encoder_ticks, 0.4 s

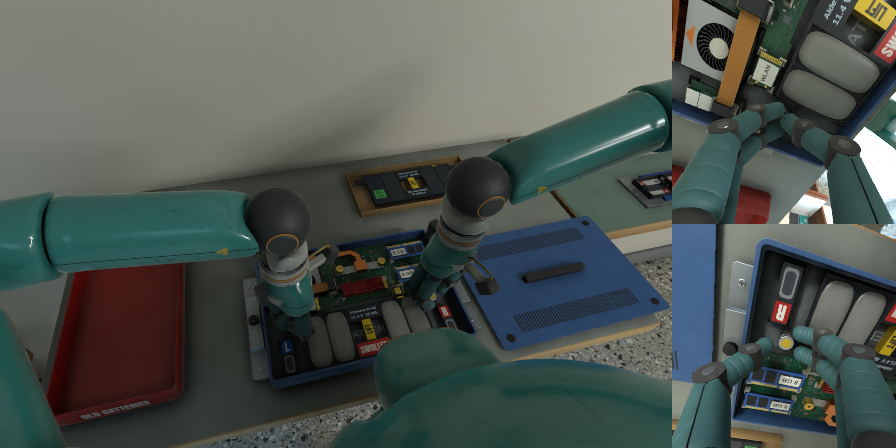R joints 93 56 -91 127 -95 71 162, 330 -118 42, -1 1 -100, -31 95 1, 19, tips 0 -19 146, 12 17 146, -12 17 147. L joints 83 54 -79 127 -98 81 -67, 328 116 46, 0 0 -100, -92 -38 0, 0, tips 0 5 144, 12 -8 147, -12 -7 146. Torso joints 483. Base. Camera 49 127 592, 63 -17 -76, -24 -97 2
3104,2683,1009,3490,962,2856,3893,19,0,-19,146,12,17,146,-12,17,147,2996,2666,1146,3493,931,2974,1287,0,0,5,144,12,-8,147,-12,-7,146,483,0,0,2048

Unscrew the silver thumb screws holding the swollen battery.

3104,2682,1009,3489,962,2856,3893,19,0,-19,146,12,17,146,-12,17,147,2991,2666,1149,3494,928,2977,1344,3,0,13,145,12,-12,146,-12,-12,146,483,0,0,2048
